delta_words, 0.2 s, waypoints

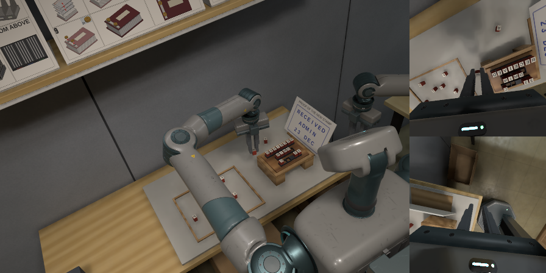R 422 1008 929, 0 100 -1, 55 -1 -83, 28. L 27 1021 955, -1 100 0, 97 1 23, 15. Base. Camera 1968, -12 69 72, 99 17 0

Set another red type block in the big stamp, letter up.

R right 0 L right 52 up 10 near 21 tipnear 1 cw 32 close 6 B500500500
